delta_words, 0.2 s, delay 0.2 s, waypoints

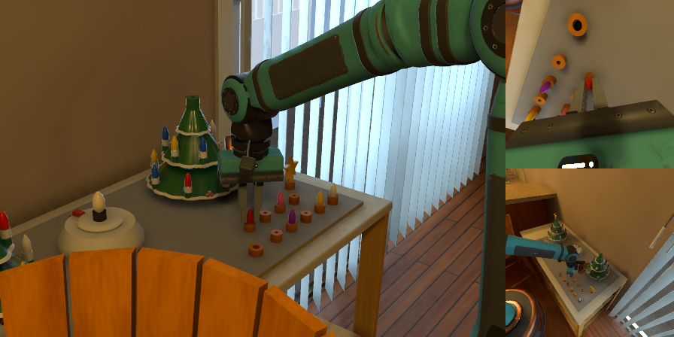R 4 574 1106, 0 100 0, -99 0 -17, 12. Camera 613, 1 40 92, 100 -2 0

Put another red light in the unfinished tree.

R left 4 up 28 away 12 cw 7 close 3
